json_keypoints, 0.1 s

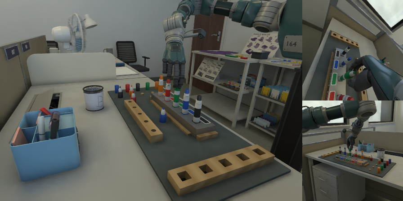R 505 -139 132, 1 0 -100, 43 90 0, 24, tips 12 29 124, 24 68 126, 6 67 125, -10 40 66, -21 39 59. Base. Camera 840 394 304, -38 -85 -36, -92 40 3
{"arm": {"points": [504.2, -138.6, 251.6, 495.9, -158.5, 131.5, 514.9, -119.1, 131.7], "thumb": [12.4, 28.6, 124.1], "index": [23.9, 68.0, 125.8], "middle": [6.2, 66.6, 125.0], "ring": [-9.8, 39.9, 65.9], "little": [-21.2, 38.7, 59.4]}, "base": [0.0, 0.0, 0.000]}

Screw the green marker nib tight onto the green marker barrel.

{"arm": {"points": [503.2, -138.1, 251.1, 490.4, -169.1, 131.2, 518.7, -109.2, 131.1], "thumb": [18.4, 14.6, 123.1], "index": [23.8, 74.0, 125.8], "middle": [6.4, 73.5, 125.5], "ring": [-9.9, 40.0, 65.3], "little": [-21.0, 39.1, 59.3]}, "base": [-0.1, -0.1, 0.000]}
